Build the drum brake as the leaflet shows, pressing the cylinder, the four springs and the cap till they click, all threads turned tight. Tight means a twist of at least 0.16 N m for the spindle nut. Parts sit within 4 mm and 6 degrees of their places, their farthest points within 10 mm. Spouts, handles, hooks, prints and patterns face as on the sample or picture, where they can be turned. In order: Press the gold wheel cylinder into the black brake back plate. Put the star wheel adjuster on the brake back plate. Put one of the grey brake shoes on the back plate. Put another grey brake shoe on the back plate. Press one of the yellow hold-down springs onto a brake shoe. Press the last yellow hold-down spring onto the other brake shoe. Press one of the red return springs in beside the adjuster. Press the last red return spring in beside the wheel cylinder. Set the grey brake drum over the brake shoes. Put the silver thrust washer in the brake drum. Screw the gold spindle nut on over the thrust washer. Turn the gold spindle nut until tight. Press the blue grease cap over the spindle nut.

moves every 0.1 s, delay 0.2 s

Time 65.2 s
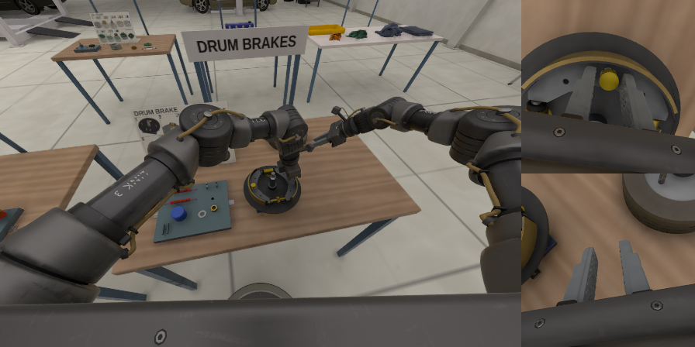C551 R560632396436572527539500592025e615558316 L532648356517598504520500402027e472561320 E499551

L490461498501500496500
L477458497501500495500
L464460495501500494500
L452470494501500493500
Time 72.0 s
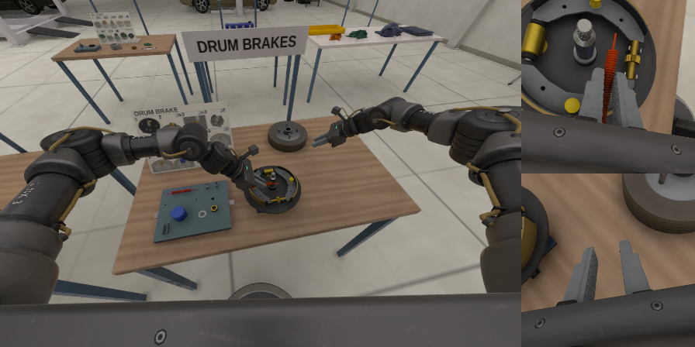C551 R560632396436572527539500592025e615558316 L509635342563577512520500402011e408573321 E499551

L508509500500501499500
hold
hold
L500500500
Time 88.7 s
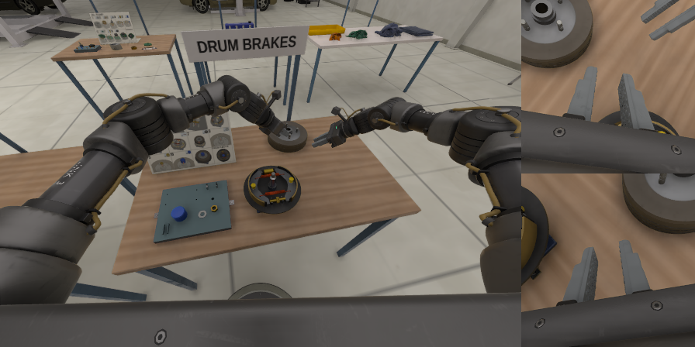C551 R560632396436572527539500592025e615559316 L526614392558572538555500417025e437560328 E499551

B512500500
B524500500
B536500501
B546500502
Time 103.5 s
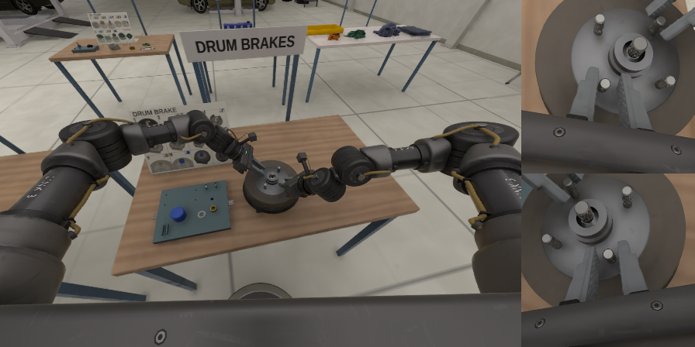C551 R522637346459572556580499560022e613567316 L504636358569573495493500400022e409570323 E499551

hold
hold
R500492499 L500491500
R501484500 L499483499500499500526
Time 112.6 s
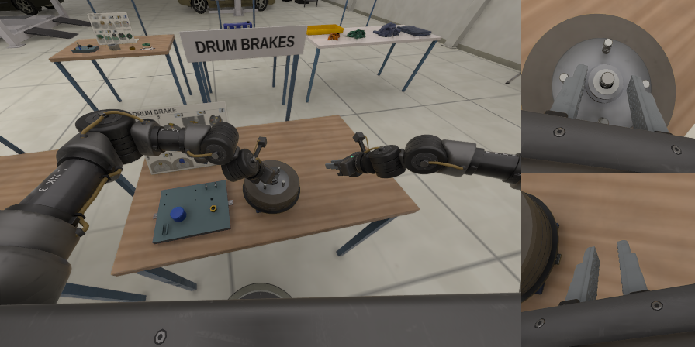C551 R569632364463572559585500553022e644560288 L509627351545576547572501430044e415561325 E499551

L466509486493516510500
L467511486493516510500
L467512486493515510500
L466513487494515510500
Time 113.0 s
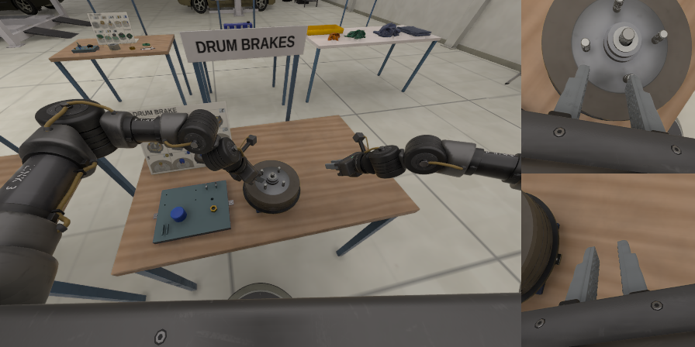C551 R570632364464572559585500553022e644560288 L496630345543586529554501416040e405558323 E499551

L466514487495516511500
L466515488496516511500
L467515488496515511500
L467516488496515512500
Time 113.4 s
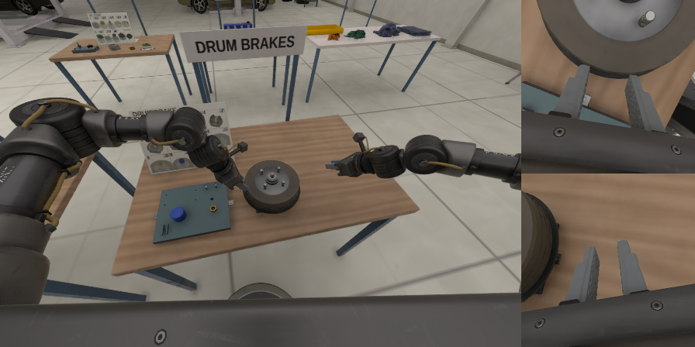C551 R570632364464572559585500553022e644560288 L483635340534593513535501406040e400556321 E499551

L467516489497516512500
L467516489498516512500
L467517489499515512500e501495501
L468518490500515512500
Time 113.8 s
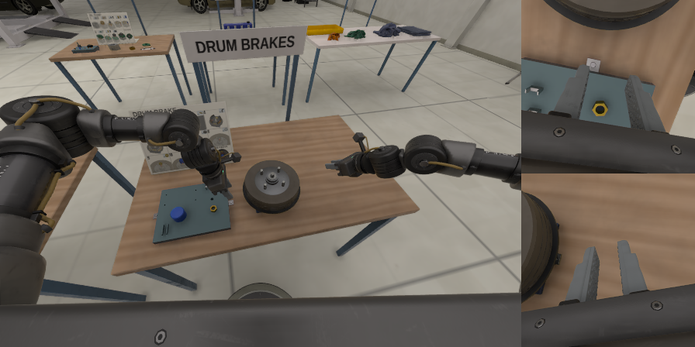C551 R569632364464572559585500553022e644560288 L469641336521598503513500401040e398555320 E499551

L470519491500515512500
L476518493500513510500
L483516495500510508500
L491510497500506504500
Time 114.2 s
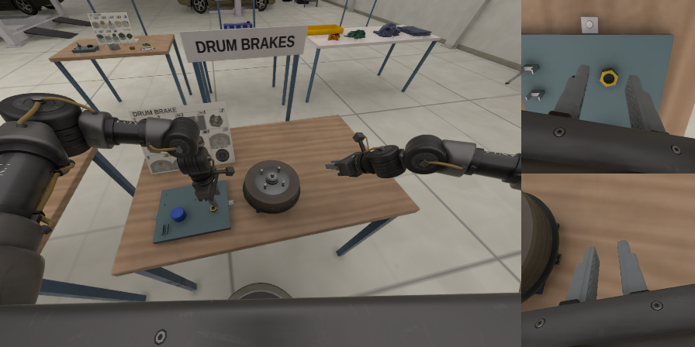C551 R569632364464572559585500553022e644560288 L457649332505600500493500400040e399555321 E499551

hold
hold
hold
L500506500500498500500
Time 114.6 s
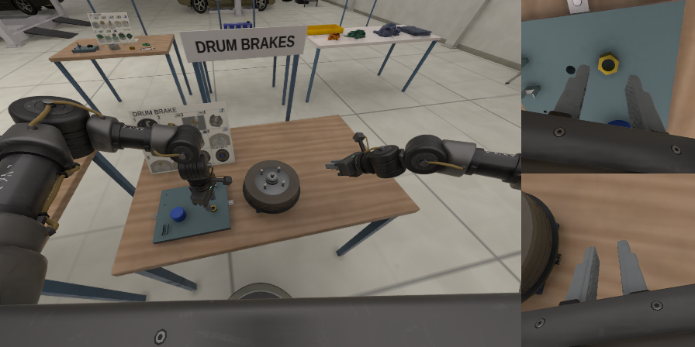C551 R569632364464572559585500553022e644560288 L453652331500600500485500401040e400556321 E499551

L501512500501496500500
L501519500501496500500
L500522501500496500500
L500520500
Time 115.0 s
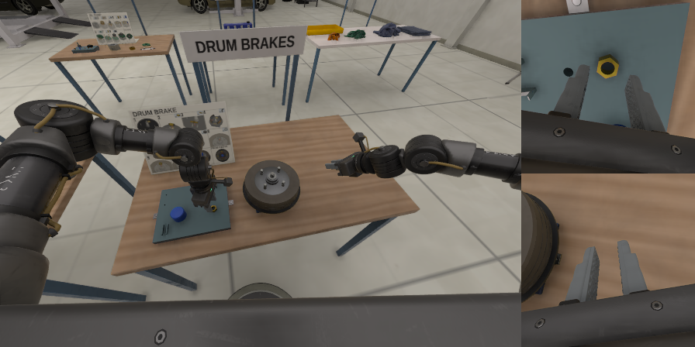C551 R569632364464572559585500553022e644560288 L453655331500600500488500401040e400558321 E499551

L500514500
L500507500
hold
hold
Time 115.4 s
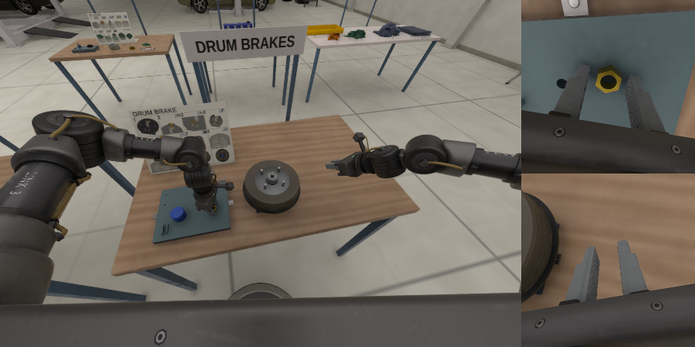C551 R569632364464572559585500553022e644560288 L454662331500600500491500400040e401564321 E499551

L500500499500500500460
hold
hold
hold
hold
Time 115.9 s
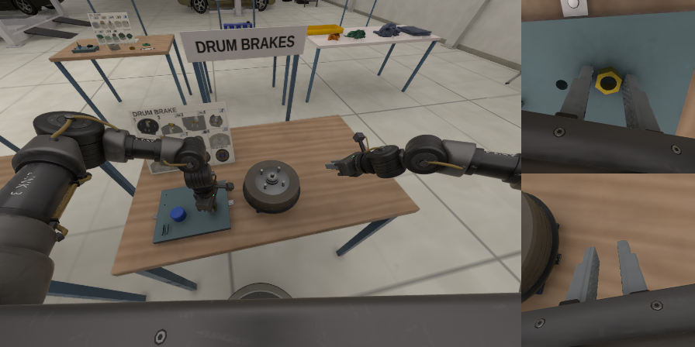C551 R569632364464572559585500553022e644560288 L454663331500600500491500400026e401564321 E499551

hold
L500495500500498500500
L500489500500494500500
L501485501500485500500
L503483501500476500500
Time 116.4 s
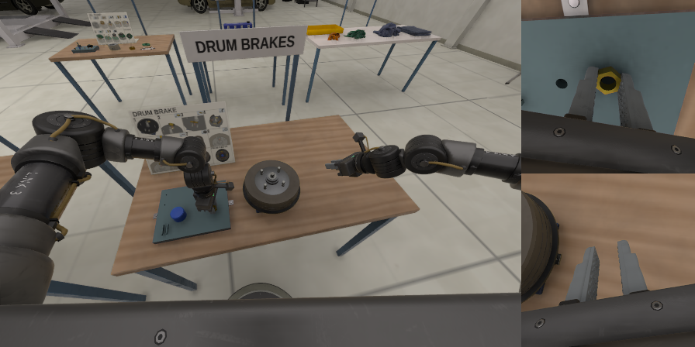C551 R569632364464572559585500553022e644560288 L454661331500600500493500400023e401564321 E499551

L507480502500465500500
L510478503500457500500e510482505
L514477505500451500500e514478507
Re500501500 L518477507500448500500e519475507
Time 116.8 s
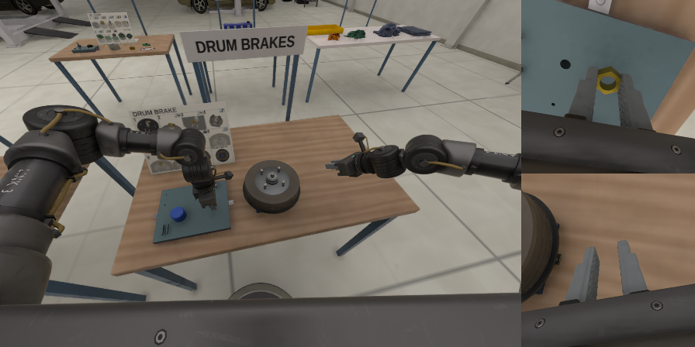C551 R570632364464572559585500553022e644560288 L456654331500600500531500405023e401561321 E499551

Re500501500 L521478507500446500500e521478507
L523479508500445500500e523482506
L524481508500444500500e523481506
L525482509500445500500e525484505
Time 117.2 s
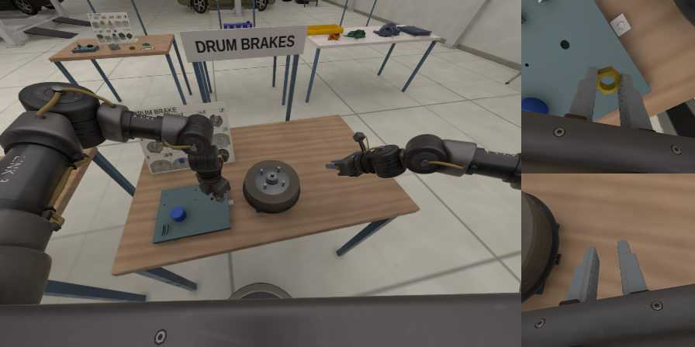C551 R569631364464572559585500553022e644560288 L464644334500600500591500458023e410550324 E499551

L525483510501445500500e526482504
L526486509500445500500e526489504
L526485510500445500500e526485503
L526487509500445500500e527489502
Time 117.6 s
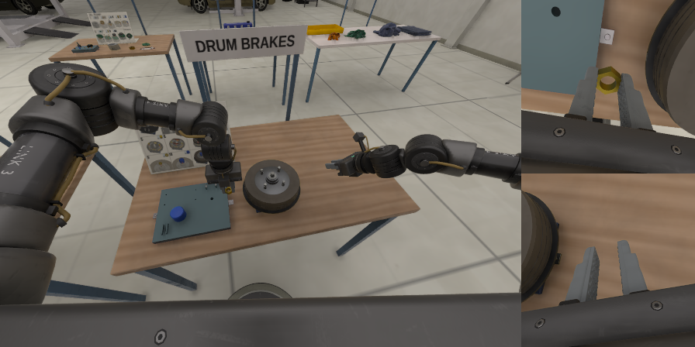C551 R569631364464572560585500553022e644560288 L474637338500600500595500532023e420543326 E499551

L527488510501445500500e528489501
L528487510500444500500e528492501
L528488510500444500500e528491500
L528489510500444499500e528492499
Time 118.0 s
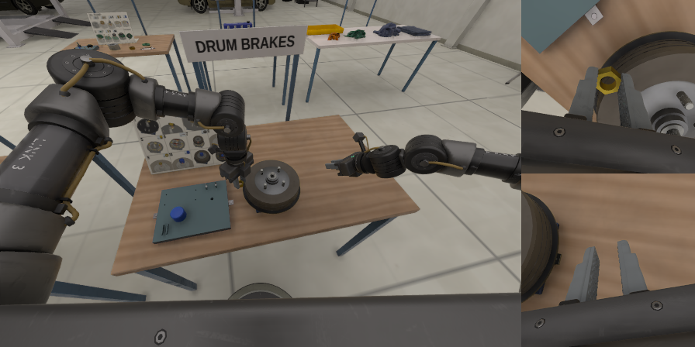C551 R569631364464572559585500553022e644560288 L484633342500600500555500584023e429540326 E499551

L528491510501445499500e528497499
L528491510501445500500e528497498
L528492510500445500500e531498497
L528493510500445500500e532496495
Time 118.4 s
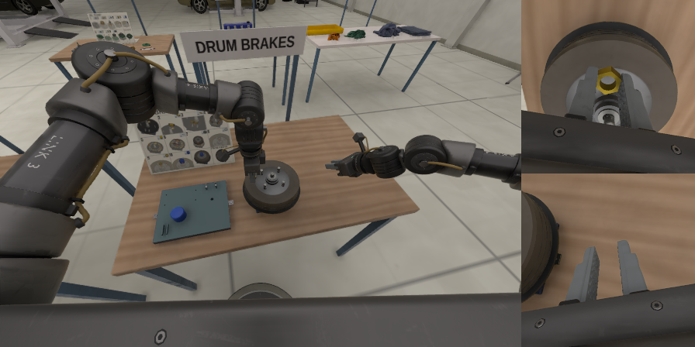C551 R569632364464572560585500553022e644560288 L495629346500600500481500598023e440538326 E499551

L527494510501447499500e530502496
L526496509501451499500e528506496
L521498508500459499500e524511497
L516501506500467500500e521512497
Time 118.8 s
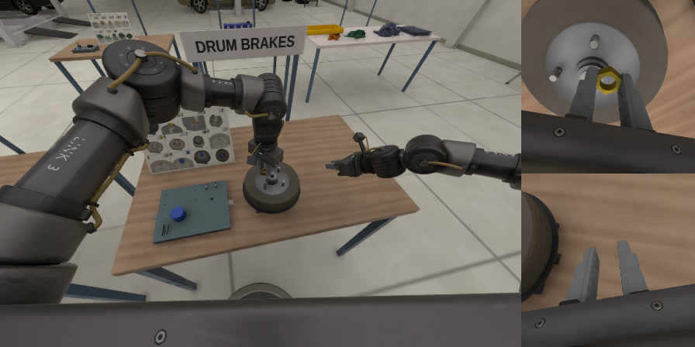C551 R569632364464572560585500553022e644560288 L507626350500600501415500552023e455538324 E499551

L511503504500477500500e514510498
L507504502501485500500e508507499
L502502501500492500500e502504500
L500501500
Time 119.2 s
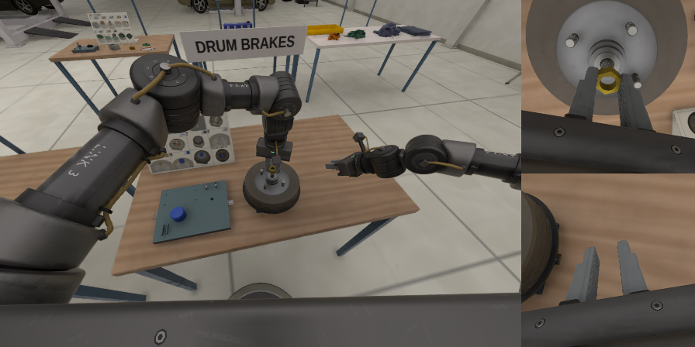C551 R569632364464572559585500553022e644560288 L513627352500600501402500519023e461542323 E499551

hold
hold
hold
L499503499
L499507499
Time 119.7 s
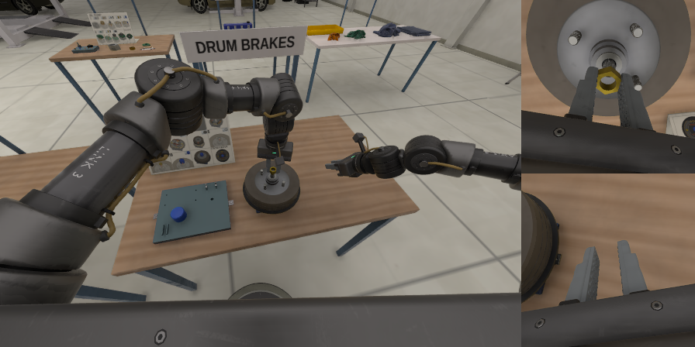C551 R569632364464572559585500553022e644560288 L513628352500600500401500517023e462543323 E499551

L499510499
L500511499
L500511499
L500509500
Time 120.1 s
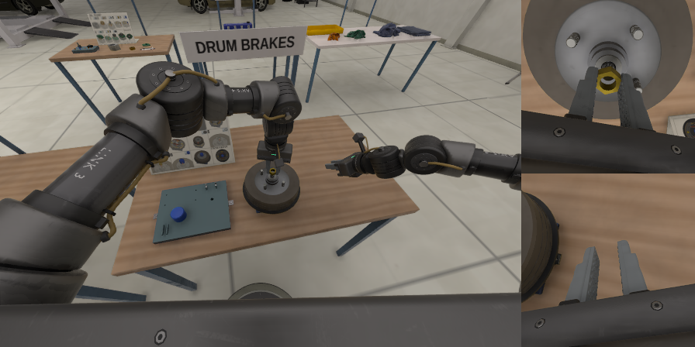C551 R569632364464572559585500553022e644560288 L512631352500600500401500517023e462545324 E499551

hold
L500502500500500499500
hold
hold
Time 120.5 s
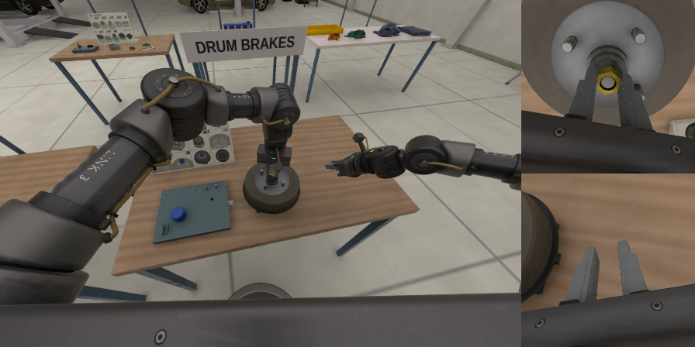C551 R570632364464572559585500553022e644560288 L513633352500600500401499517023e462546324 E499551

L500501499500525500500
L500501499500549500500e502487498
L500501499500563500500
L501501499500565500500
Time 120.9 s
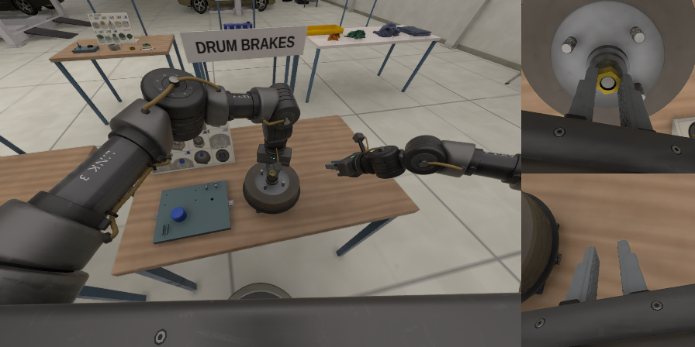C551 R569632364464572559585500553022e644560288 L512633352500600501407500537023e462544324 E499551

L501501499500565500500e506484496
L501501499500564500500
L501501499500564500500e504490497
L501501499500565501500e502499499
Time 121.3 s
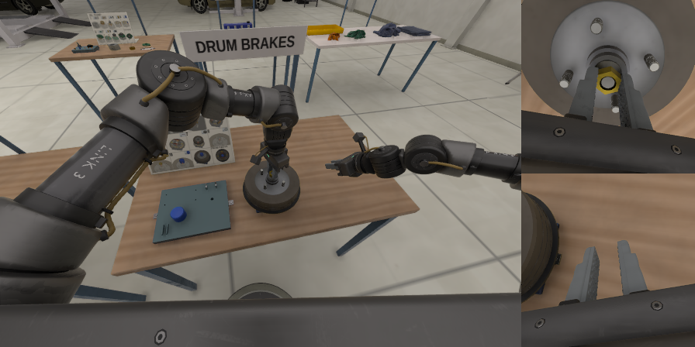C551 R570632364464572560585500553022e644560288 L513633352500600501470499595023e464537322 E499551

L501501499500565501500e500502500
L501501499500565501500e501502500
L501501498500564501500e502499499
L501501498500565501500e501499499
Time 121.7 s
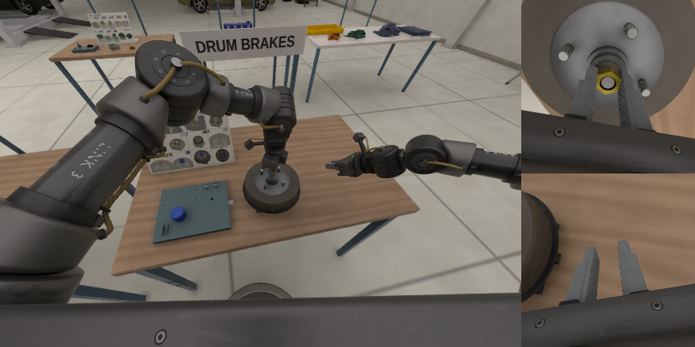C551 R570632364464572559585500553022e644560288 L512633352500600500555499583023e464537322 E499551

L500501498500565501500e500501500
L500501498500565501500e500501500
L500501498500564501500e500501500
L500500498501565500500e501500500
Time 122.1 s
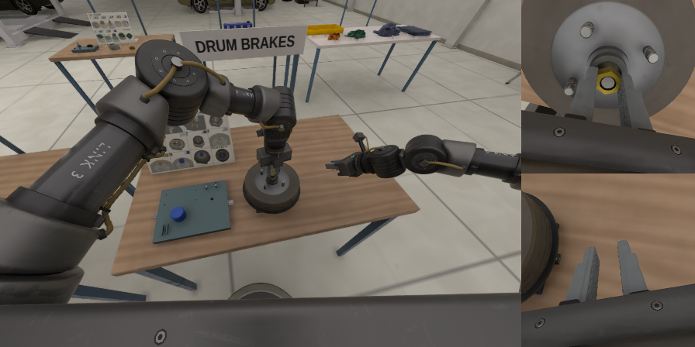C551 R569632364464572559585500553022e644560288 L512633352500600500598500520023e464537322 E499551

L500500498501565500500e501500500
L500500498501564501500e502498499
L500500498501564500500e501500500
L500500498501564500500e501500500
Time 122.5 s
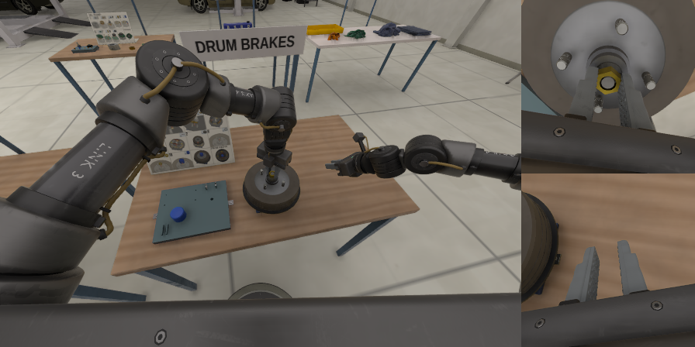C551 R569632364464572559585500553022e644560288 L512633352500600500577500436023e464537321 E499551

L500500499501565500500e501500500
L500500499501565500500e498502501
L500500499501565500500e500500500
L499500499501560500500e499498500
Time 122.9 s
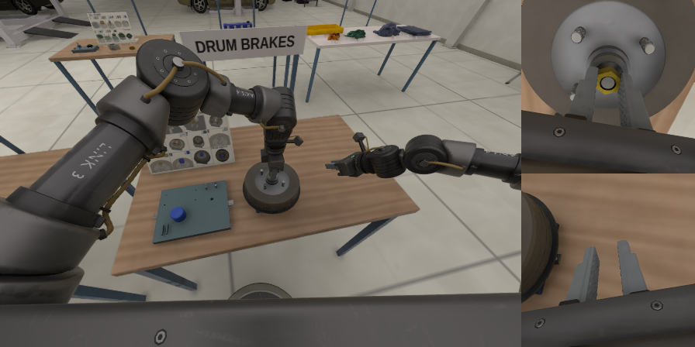C551 R569632364464572559585500553022e644560288 L513633352500600500488500401023e464537321 E499551

L500500499501539500500
L500500499501517500500
hold
hold
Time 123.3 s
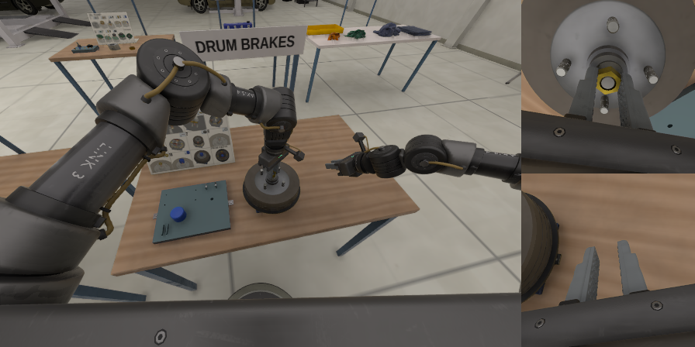C551 R569632364464572559585500553022e644560288 L512633352500600500428500431023e465536321 E499551

L500500499500499500513
hold
hold
hold
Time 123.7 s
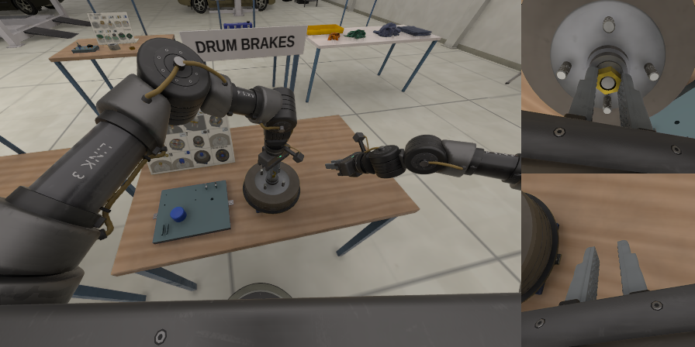C551 R569632364464572559585500553022e644560288 L513633352500600500427500431024e465536321 E499551

L499500500501496500500
L499500501501476500500
L499500501500453500500
L500499500500440499500
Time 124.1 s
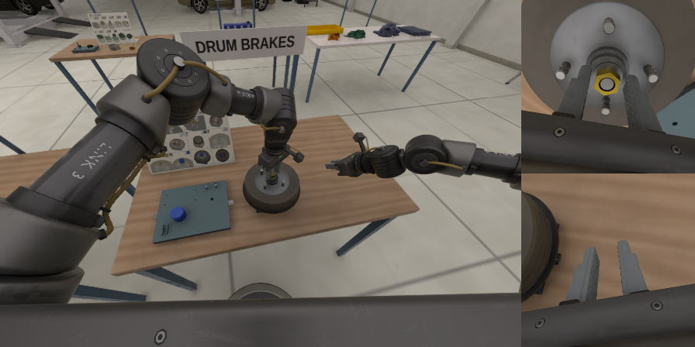C551 R569632364464572559585500553022e644560288 L512633352500600501431500428036e465536321 E499551

L500500500500438499500
L500500500500438500500
L500500500500437500500e498512502
L500500499500437500500e498504501
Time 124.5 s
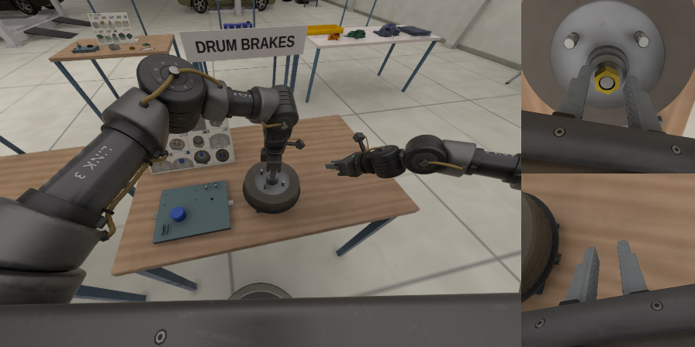C551 R569632364464572559585500553022e644560288 L513633352500600500515500401036e462543323 E499551

L499500500500437500500e500500500
L500500500500436500500e500500500
L500500499500437500500e500500500
L500500499500438500500e500501500
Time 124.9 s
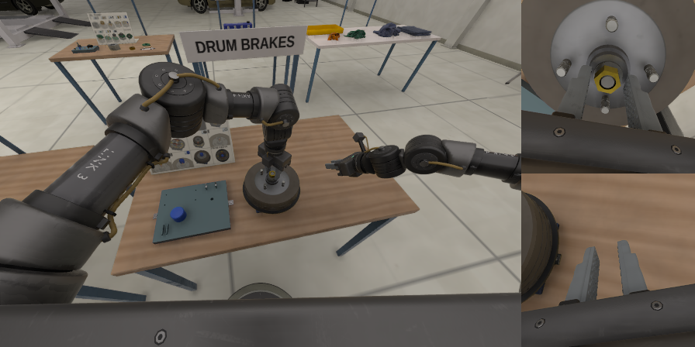C551 R569632364464572559585500553022e644560288 L512633352500600500579500439036e462544324 E499551

L500500500500437500500e500500500
L500500500500437500500e500500500
L500500500500437500500e499498500
L500500500500437500500e500500500
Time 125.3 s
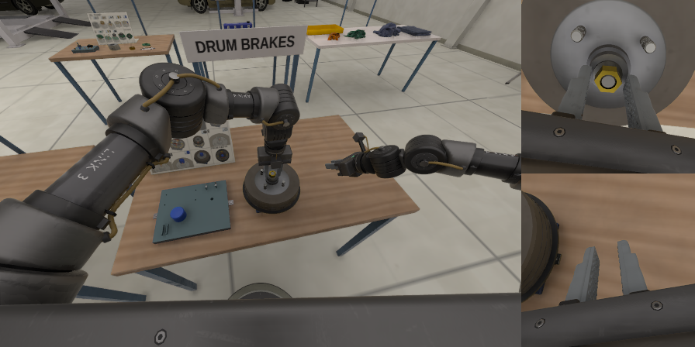C551 R569632364463572559585500553022e644560288 L512633352500600500595500532036e462544323 E499551

L500499500500437500500e500500500
L500499500500437500500e499498500
L500500500500436500500e500500500
L499500500500437500500e500501500
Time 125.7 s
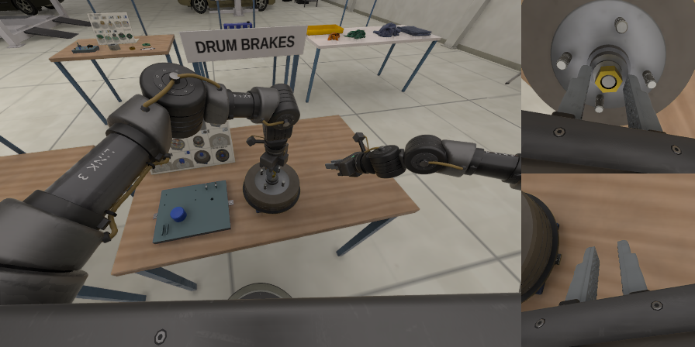C551 R569632364464572559585500553022e644560288 L513633352500600500547500588036e462544323 E499551

L499500499500437500500e500500500
L500500499500437500500e497500501
L500500500500437499500e500499500
L500500500500437499500e500500500
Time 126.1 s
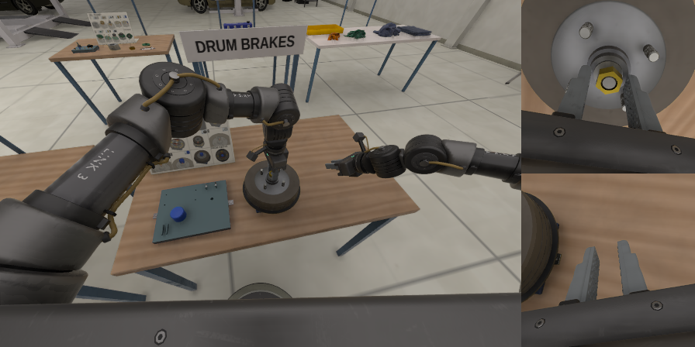C551 R569632364464572559585500553022e644560288 L512633352500600500452500588036e462544323 E499551

L500500500500442500500
L500500500500462500500
L500500500500484500500
hold
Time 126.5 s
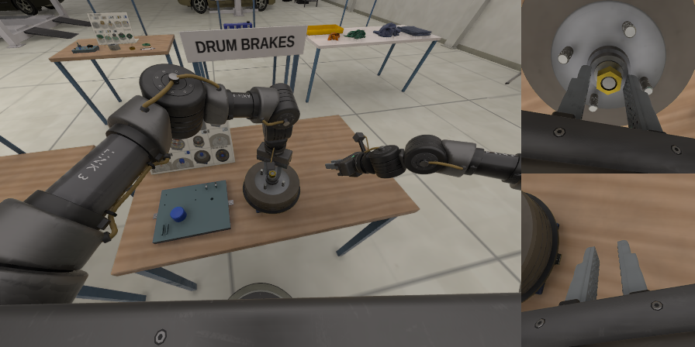C551 R569632364464572559585500553022e644560288 L513633352500600500405500531036e462546324 E499551

hold
L500500499500500500464
hold
hold
hold
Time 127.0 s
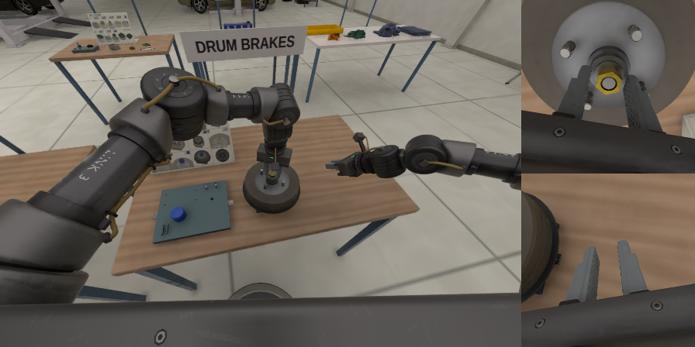C551 R569632364464572559585500553022e644560288 L513633352500600500404500528036e462546324 E499551

hold
hold
L500499500500504500500
L500499500500525500500
L500500500500548500500e502487498
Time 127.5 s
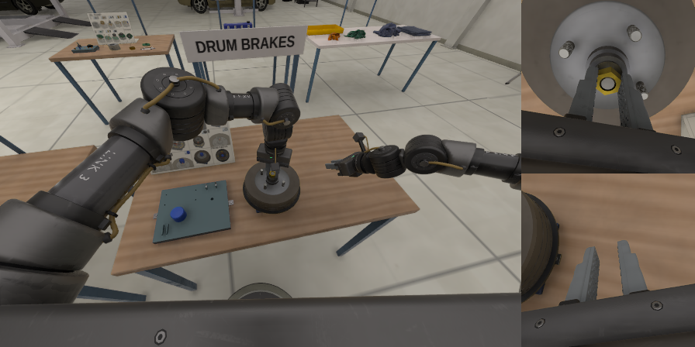C551 R569632364464572559585500553022e644560288 L512633352500600500404500528023e462546324 E499551

L501500500500561500500
L501500500500564500500
L501500500500564500500e505483496
L501500499500564500500
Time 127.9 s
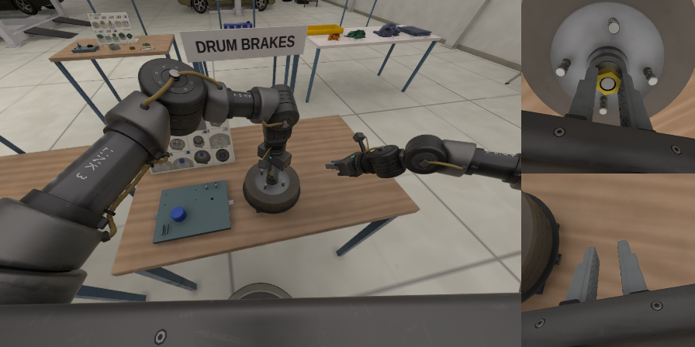C551 R570631364464572559585500553022e644560288 L512633352500600500441500581023e463541323 E499551

L501500499500564500500e503493498
L501500499500564500500e501497499
L501500499500565500500e501501500
L501500498500565501500e501502500
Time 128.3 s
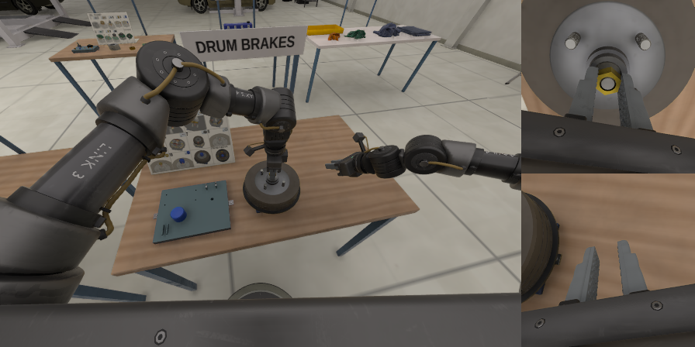C551 R569632364464572559585500553022e644560288 L512634352500600500525500597023e464537322 E499551

L501500498500565501500e500502500
L501500498500565501500e500502500
L501500498500564501500e501499499
L500500498501564500500e501499500
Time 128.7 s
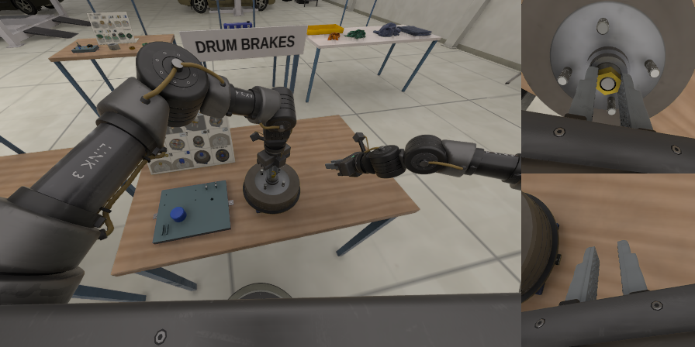C551 R570632364464572559585500553022e644560288 L512633352500600500592500540023e464537321 E499551

L500500498501565500500e501499500
L500500498501565501500e500500500
L500500498501564500500e500500500
L500500498501564500500e500500500
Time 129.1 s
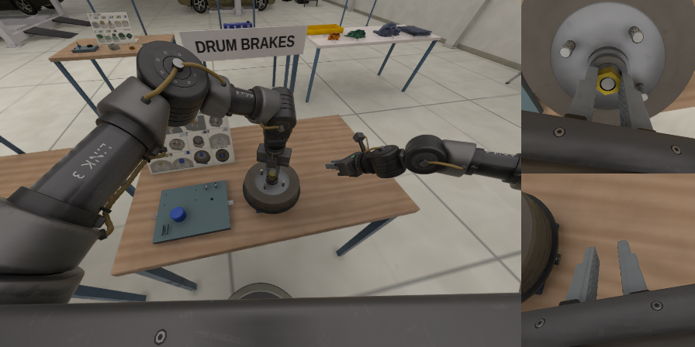C551 R569632364463572559585500553022e644560288 L512634352500600500589500454023e464537321 E499551

L499500498501564500500e499502501
L499500498501564500500e499501501
L499500498501565500500e500499500
L499500499501565500500e500499500
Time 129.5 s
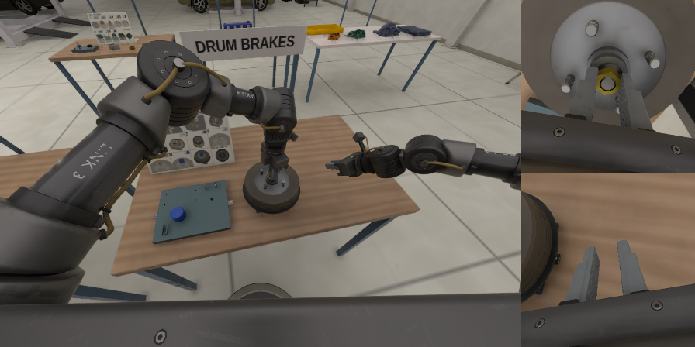C551 R569632364463572559585500553022e644560288 L513634352500600500521500402023e464537321 E499551

L499500499501564500500e499502501
L499499499501560500500
L499499499501540500500
hold
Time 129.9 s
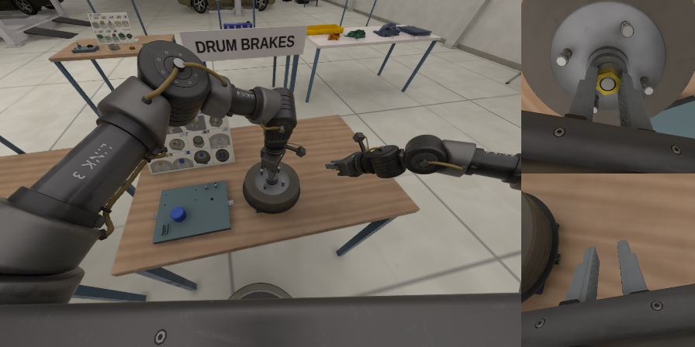C551 R569632364464572559585500553022e644560288 L513634352500600500437500423023e464536321 E499551

L499499500500503500500
hold
hold
hold
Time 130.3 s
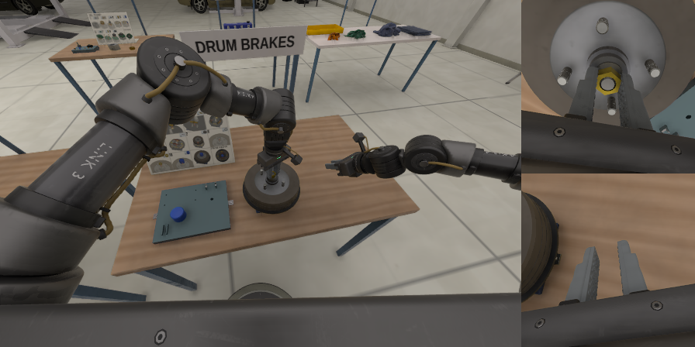C551 R569632364464572559585500553022e644560288 L513634352500600500420500441023e465536321 E499551

L499499500501500500513
hold
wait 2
L500500499
hold
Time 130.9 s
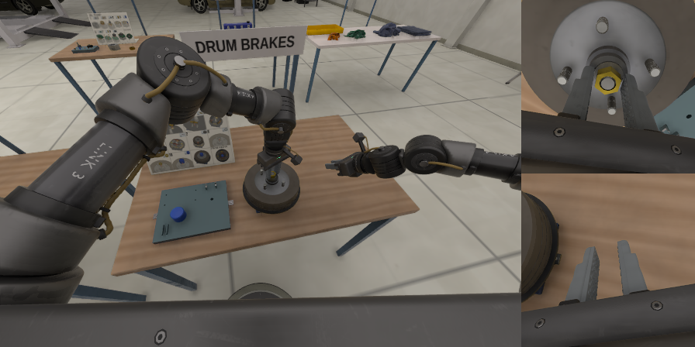C551 R569632364464572559585500553022e644560288 L512634352500600501419500441036e465535321 E499551

L501500500500487500500
L500500500500463500500
L500500500500445500500
L499500500500438499500
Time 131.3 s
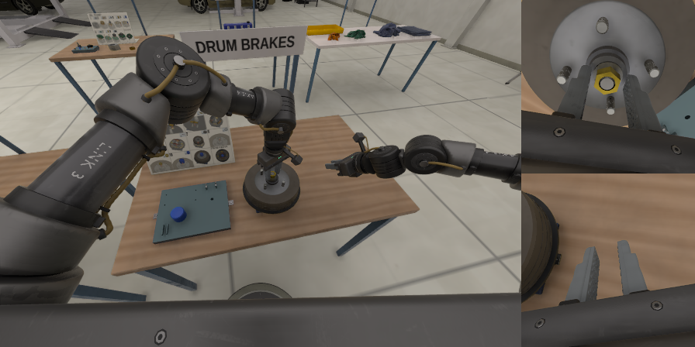C551 R569632364464572559585500553022e644560288 L513634352500600501427500431036e464537322 E499551

L500500500500438499500
L499500500500437500500
L500500500500437500500e497511502
L500500499500437500500e498505501
